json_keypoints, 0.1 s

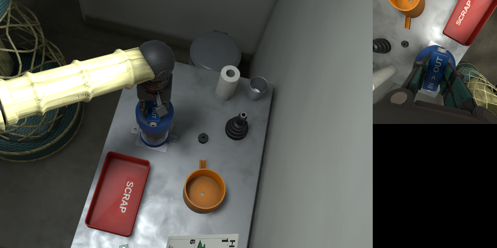R 779 -175 206, 0 0 -100, -95 -31 0, 34. Base. Camera 961 -617 1213, -8 39 -92, 93 36 7
{"arm": {"points": [779.0, -175.7, 326.3, 804.5, -166.8, 206.4, 753.7, -183.6, 206.2]}, "base": [0.0, 0.0, 0.000]}

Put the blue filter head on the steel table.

{"arm": {"points": [779.1, -175.8, 327.9, 788.7, -172.1, 207.9, 769.7, -178.5, 207.8]}}
